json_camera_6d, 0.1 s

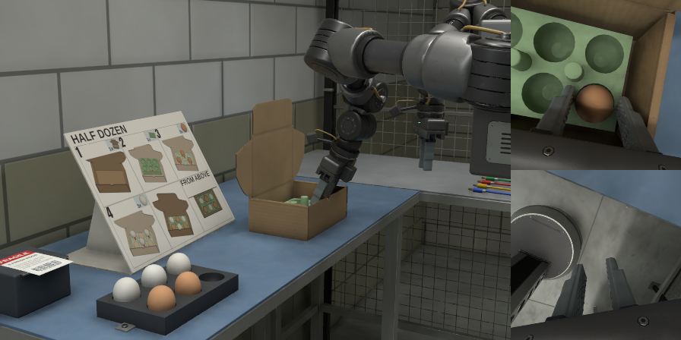R 427 -14 1682, -3 98 20, -7 -21 98, 25. L 160 71 1649, -37 84 39, 51 -17 85, 50. Base. Camera 1308, 0 -98 -20
{"right": {"position": [0.427, -0.014, 1.682], "rotation": [-0.997, -0.020, -0.072, -0.067, -0.206, 0.976], "gripper": 0.025}, "left": {"position": [0.160, 0.071, 1.649], "rotation": [-0.779, -0.512, 0.362, 0.506, -0.171, 0.845], "gripper": 0.050}, "base": [0.000, 0.000, 0.000]}

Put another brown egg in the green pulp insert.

{"right": {"position": [0.427, -0.014, 1.682], "rotation": [-0.997, -0.020, -0.072, -0.067, -0.206, 0.976], "gripper": 0.025}, "left": {"position": [0.160, 0.062, 1.646], "rotation": [-0.779, -0.512, 0.362, 0.506, -0.172, 0.845], "gripper": 0.059}, "base": [0.000, 0.000, 0.000]}
